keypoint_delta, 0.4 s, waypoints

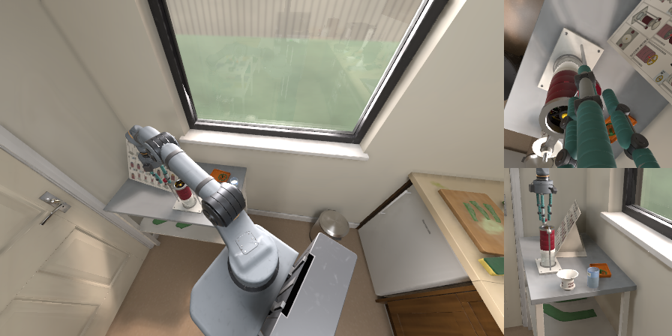R -482 739 576, 0 100 0, -89 0 45, 37. Base. Camera 989, 0 75 67, 100 0 0

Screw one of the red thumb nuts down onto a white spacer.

R500500501470499490529499509 B500500500
